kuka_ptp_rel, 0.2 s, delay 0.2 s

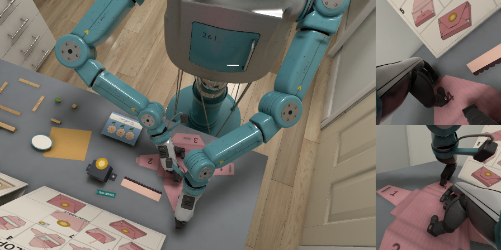R joints 65 39 -94 105 21 -38 98, 474 -45 819, -6 50 -86, 99 12 0, 27, tips 16 18 107, 16 77 108, 6 44 74. L joints 62 -4 -65 51 18 -63 55, 616 -20 816, -1 0 -100, -100 3 1, 16, tips 17 -25 106, 17 -69 107, 6 -43 74. Torso joints 311. Base. Camera 718 -29 1733, -40 -3 -92, -19 98 5

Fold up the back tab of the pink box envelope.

R: GRIP(29.7)
L: PTP_REL {A1 0.95, A2 0.45, A3 -2.08, A4 0.42, A5 1.53, A6 0.04, A7 1.27}
L: GRIP(16.4)
